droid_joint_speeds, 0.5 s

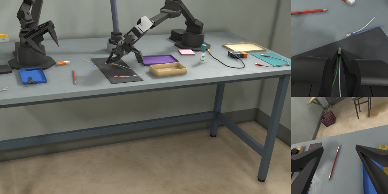R joints -30 -50 161 61 50 124, 287 -443 920, 73 35 -58, 8 -89 -44, 66. L joints 63 56 44 38 62 109, 250 -157 816, -34 -55 -77, -86 52 1, 5. Camera 1806 -864 1416, -78 46 -41, 48 87 6

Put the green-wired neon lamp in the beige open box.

[0.00, 0.00, 0.00, 0.00, 0.00, 0.00, 0.00, -0.22, -0.55, 0.68, 0.04, -0.09, -0.04, 1.00]
